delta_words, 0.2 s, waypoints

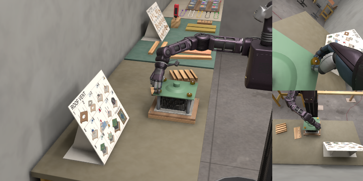R 136 801 1705, 0 100 1, -37 1 -93, 19, tips 12 23 104, 20 55 105, 5 53 104, -8 35 48, -18 34 43. Base. Camera 951, 1 43 90, 100 -2 0

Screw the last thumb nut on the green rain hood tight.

R near 1 tipnear 1 cw 16 close 15t504526490i498488496m500489495r500500500l500500500 B500500500
